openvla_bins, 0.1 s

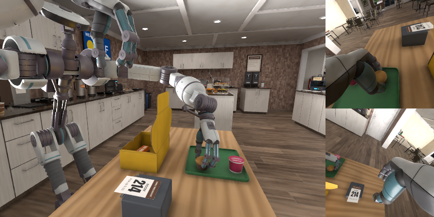R -115 -113 375, 0 98 19, 86 9 -50, 57, tips 21 19 153, 30 97 155, 6 97 154. L 165 213 676, -20 97 15, -26 -20 95, 47, tips 21 -24 153, 30 -90 155, 6 -91 154. Base. Camera 379, 0 -98 -19

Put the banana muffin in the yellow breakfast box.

128 128 128 128 128 128 123 128 128 128 128 128 128 128 128 128 128 128 128 128 128 128 67 128 128 128 128 128 128 128 128 128 128 128 128
